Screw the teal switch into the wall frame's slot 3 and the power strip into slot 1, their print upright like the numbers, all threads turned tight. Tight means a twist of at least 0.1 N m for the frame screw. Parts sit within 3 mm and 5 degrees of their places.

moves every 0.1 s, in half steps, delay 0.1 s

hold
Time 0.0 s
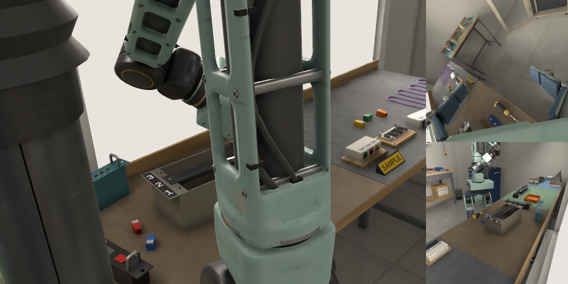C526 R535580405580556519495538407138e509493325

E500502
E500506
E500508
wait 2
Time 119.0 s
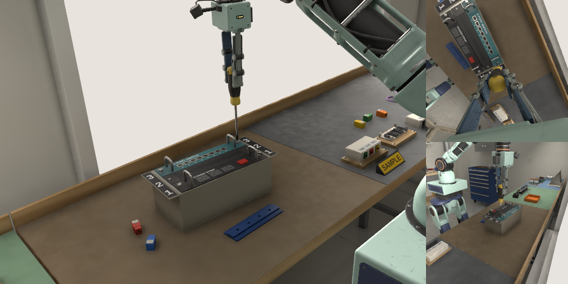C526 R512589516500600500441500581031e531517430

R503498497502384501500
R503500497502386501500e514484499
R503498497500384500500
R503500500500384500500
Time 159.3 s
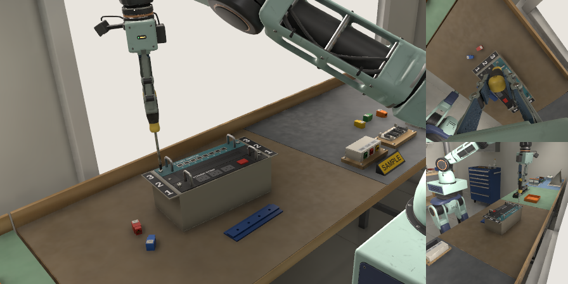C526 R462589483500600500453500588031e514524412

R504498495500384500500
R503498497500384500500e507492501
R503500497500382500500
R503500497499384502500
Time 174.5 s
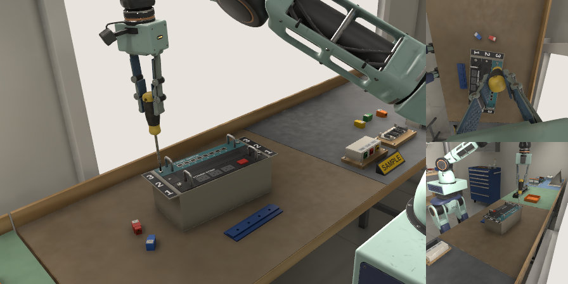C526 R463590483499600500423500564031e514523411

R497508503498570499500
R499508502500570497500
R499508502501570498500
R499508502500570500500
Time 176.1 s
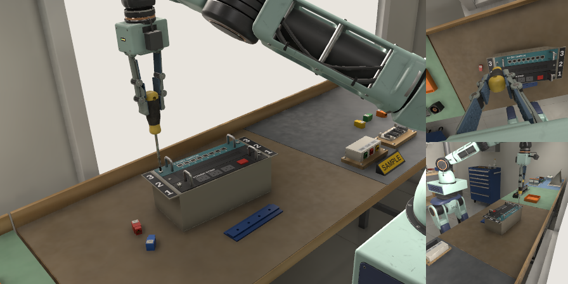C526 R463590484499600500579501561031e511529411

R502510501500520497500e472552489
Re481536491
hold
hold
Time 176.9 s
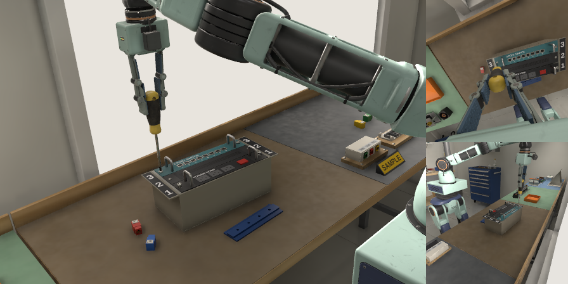C526 R463590485500600500583500556031e507536410

R497494497500410500500e503498500
R497498497502390501500
R498500496500384503500
R500500494499386502500e503494497
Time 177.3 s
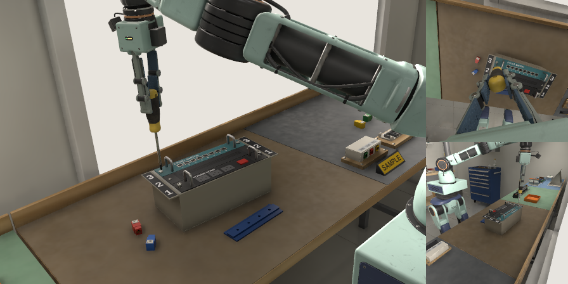C526 R463589484499600500510500599031e508535409

R500500497500388500500
R498500496500384500500
R501498496499386502500e504490495
R504498495500384503500
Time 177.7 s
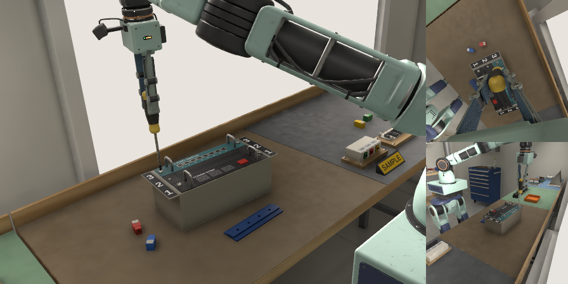C526 R463589483500600500431500573031e508533409

R504500495502384501500
R503498497500386500500e505490497
R504498498500386500500
R504502501500384500500
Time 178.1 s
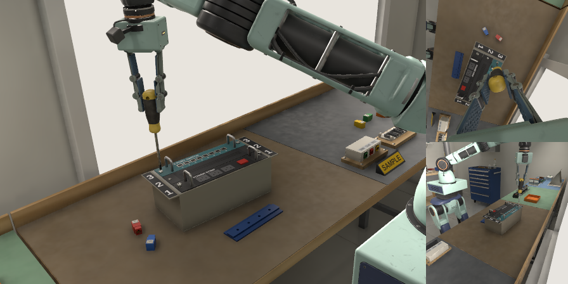C526 R463589482500600500400500505031e509530408

R506500500500384500500e507488501
R504498501499384502500
R503498503499386502500
R505498504502386501500e507488501
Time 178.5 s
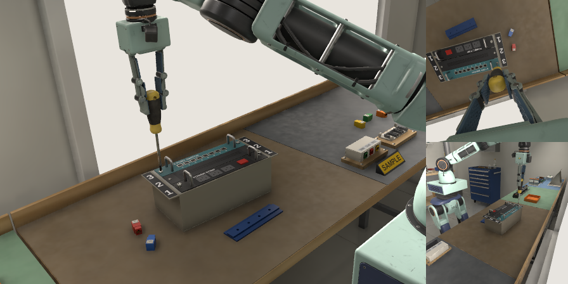C526 R464589483500600499432500427031e511527409

R503500503502386501500
R502500501500384500500
R500498506500384500500e511490509
R500498506500386503500
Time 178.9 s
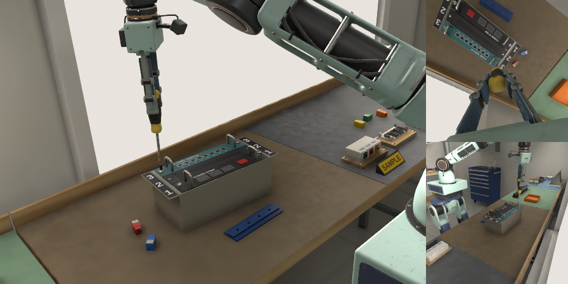C526 R465589484500600500512500401031e513525410

R497500503500386503500e508492509
R499498504502386501500
R497500503500384500500
R497498503500384500500e508496512
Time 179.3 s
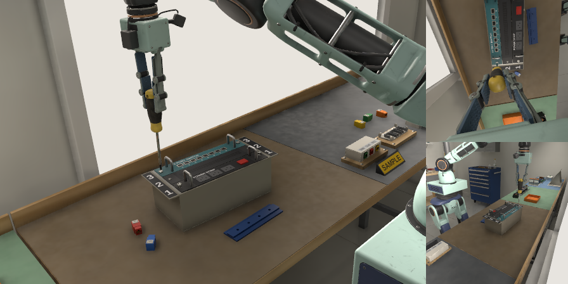C526 R464589484500600500589500454031e515523413

R497500503500394503500
R497500500500434503500
R498498499500476500500
hold
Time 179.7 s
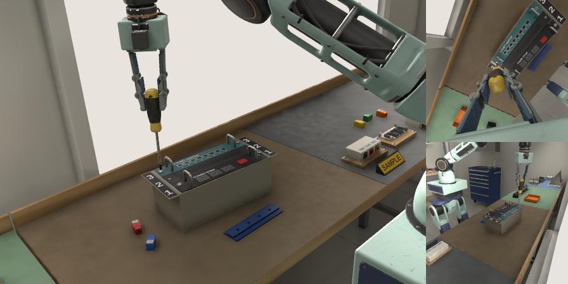C526 R464589485500600500600500493031e517522414

hold
R502510501
R502516501500506500500
R500512500500530500500
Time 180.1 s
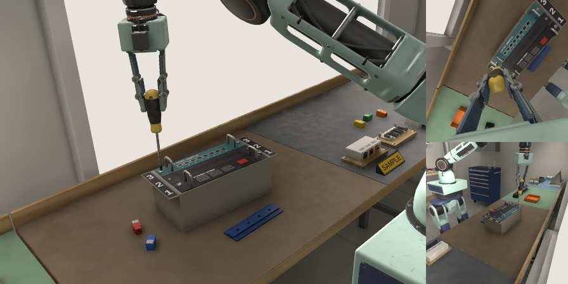C526 R464590485500600500600500491031e516522414

R501508498501554498500
R501508498500566497500e489508488
R501508498498570499500e488510490
R501508498498570499500
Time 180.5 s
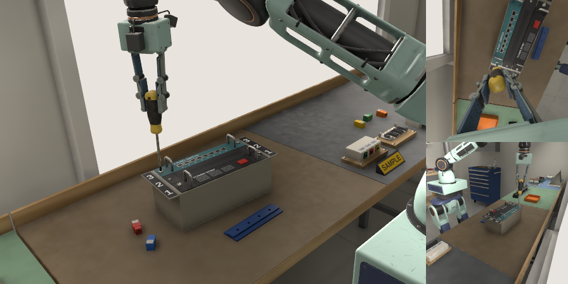C526 R465590484499600500582500443031e515523412

R503508497500570497500
R501508496500570497500
R501508496500570497500
R500506497498570499500e489514491
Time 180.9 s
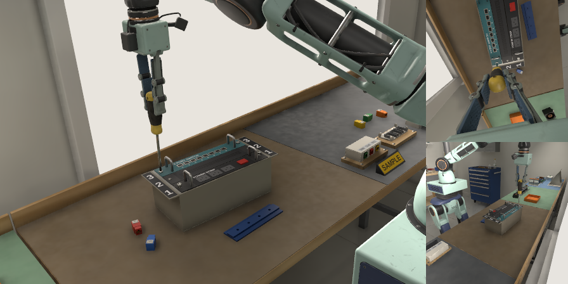C526 R465591484500600500549500413031e514523410

R501506498498570499500
R500506497500570497500
R500500500500500500500
hold
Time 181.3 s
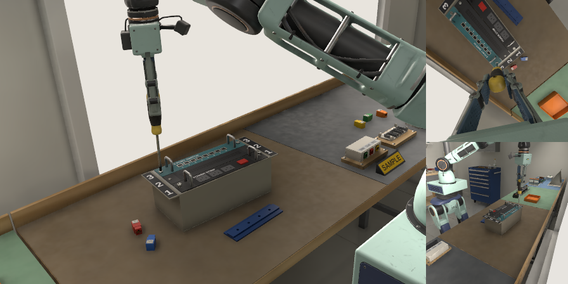C526 R465590483499600500520500402031e513524409

hold
hold
hold
hold
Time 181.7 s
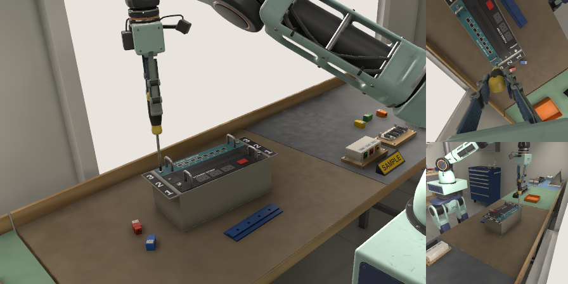C526 R465591484499600500526500403031e513524410

R500492500
R500484500
R500482500
R501484498500496500500
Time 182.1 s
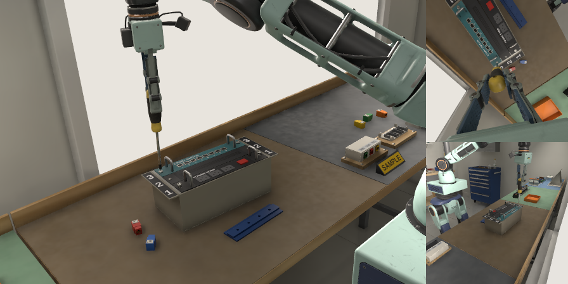C526 R465588484499600500525500403031e514524410

R508486488500474500500
R517488475500446500500e505472467
R524492460500418500500e511460451
R529494451503398500500e521446445
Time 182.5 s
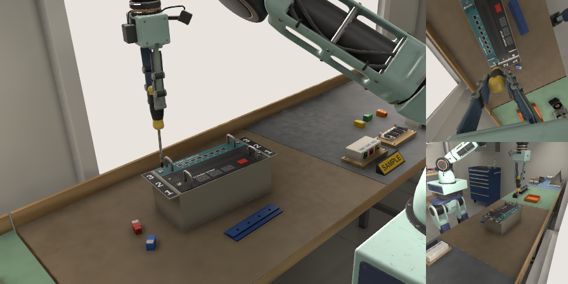C526 R468586479499600499559500420031e515517404

R536496446501390498500e530442447
R534498448501392498500e535444456
R527502460500412500500e532458469
R518504470498436499500
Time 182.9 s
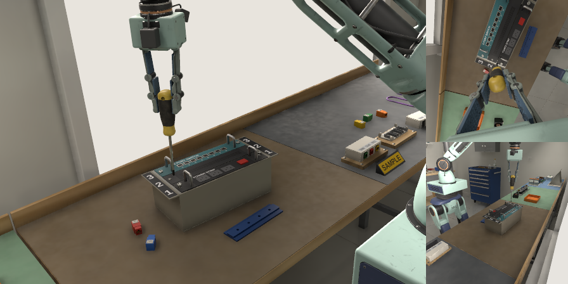C526 R475586467499600500599501489031e523506394

R509504487498466499500
R501502496
hold
hold
hold
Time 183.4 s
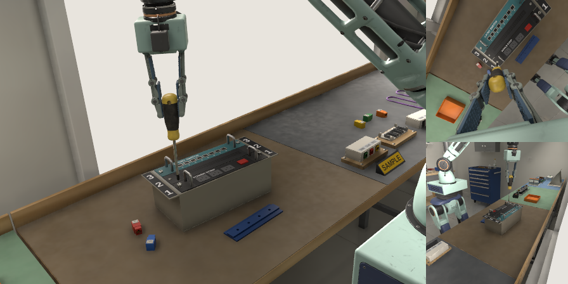C526 R476586466500600500600500498031e524504393

R502502501
R503506503
R503508503
R502510501
R500510500
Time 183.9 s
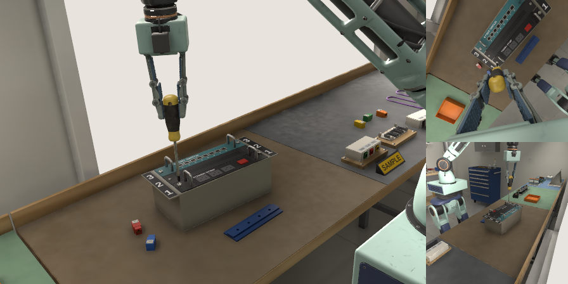C526 R476588466500600500600500498031e524504394

R500508500
R500508500
R500508500
hold
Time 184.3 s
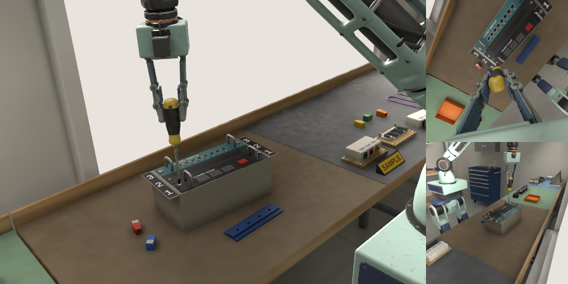C526 R476589466500600500600500498031e524505394

R500500500
hold
hold
hold
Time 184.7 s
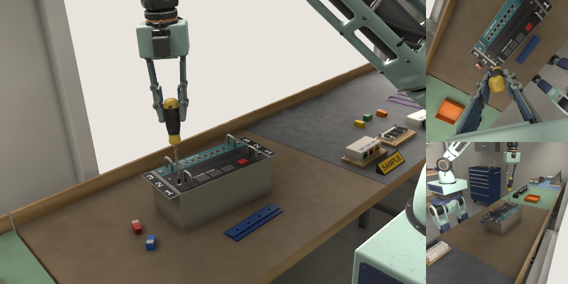C526 R476589466500600500600500498031e524504394

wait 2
R500504500
R500508500501508498500
R503508500501548498500
R504508501501592498500e482514481
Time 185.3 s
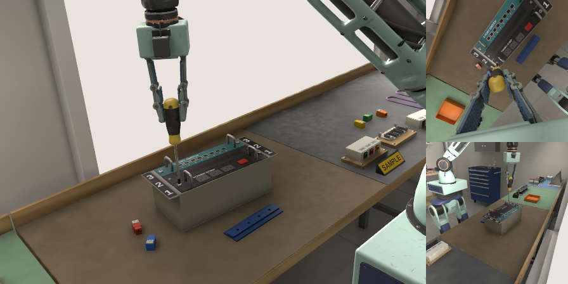C526 R476589466500600500599500483031e523505393

R504508498501612498500e476520476
R503510497500616497500e476524476
R504510495500618497500e476524476
R502508494500618497500e474524475
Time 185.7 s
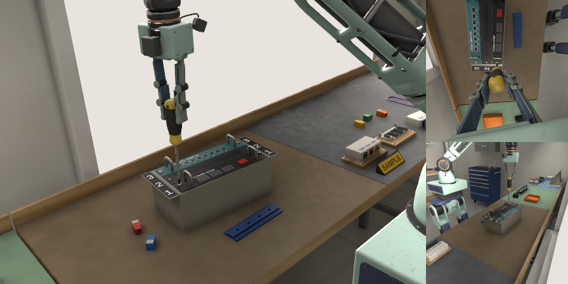C526 R477589466499600500552500415031e519509389

R501508493500618497500e474528475
R498508493501618496500e474530478
R498508493500618497500e474532481
R498508496500616497500e475532483
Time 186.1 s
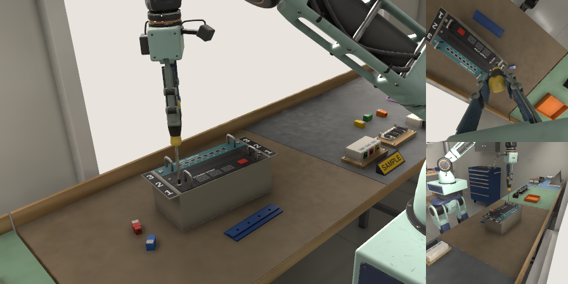C526 R477589464499600500478500402031e514514384

R495508496500618497500e475534486
R495508496500620497500e475536489
R495508496500618497500e477536490
R496508499498618499500e477538493
